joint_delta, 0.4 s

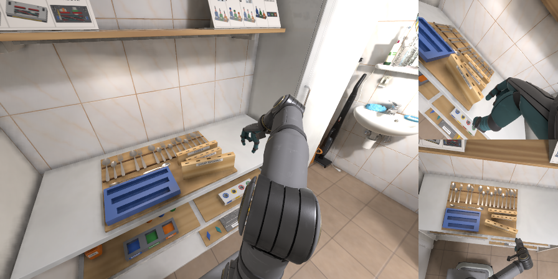R joints 46 -1 -8 94 31 67 -61, 365 -261 243, -1 0 -100, 100 0 -1, 26, tips 13 12 104, 13 65 105, 5 36 62. Torso joints 450. Base. Head -30 35. Camera 15 114 620, 71 -41 -57, -50 -86 0

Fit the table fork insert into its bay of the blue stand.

R412623564450469359608482t500509499i501491499m500500500 B500500500
